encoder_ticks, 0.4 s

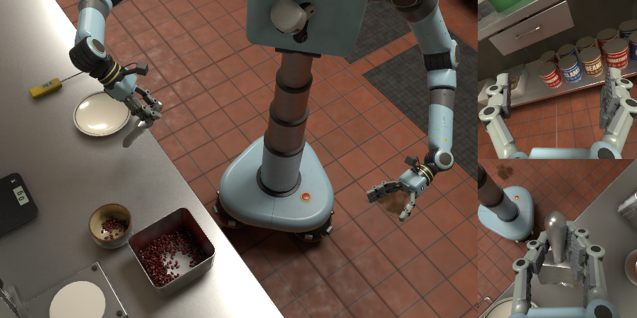R joints 6 70 110 109 -85 108, 381 -342 1110, 5 64 -76, 100 2 9, 16. L joints -17 33 82 -47 45 -139, 409 319 864, 74 -64 -19, -65 -63 -42, 104. Torso joints 543. Camera 1154 15 2168, -54 -9 -84, -19 98 1
2116,2839,3297,3286,1086,3278,16,1853,2420,2981,1515,2562,466,104,543

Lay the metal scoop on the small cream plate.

2068,2874,3364,3155,1026,3378,0,1853,2420,2982,1515,2561,467,104,543
